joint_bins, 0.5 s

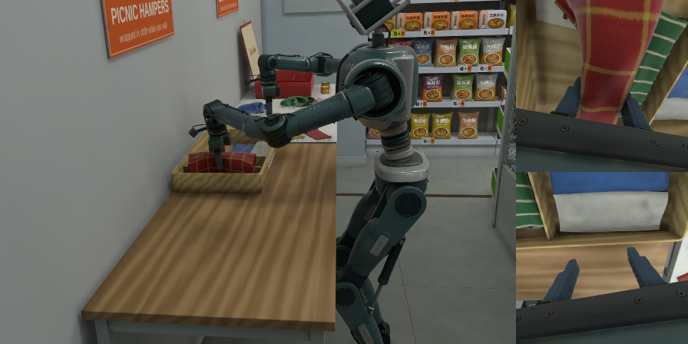R joints 76 60 -70 110 86 -99 39, 429 -277 182, 1 1 -100, 17 -99 -1, 70. L joints 68 9 -64 58 71 -85 42, 573 17 83, 0 -26 -97, 0 -97 26, 49. Torso joints 418. Base. Camera 159 1850 706, 14 -93 -34, -99 -14 -4

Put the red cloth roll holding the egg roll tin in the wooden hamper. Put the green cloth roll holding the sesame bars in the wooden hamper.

128 128 128 128 128 128 128 163 123 132 126 127 124 131 124 108 128 128 128 128
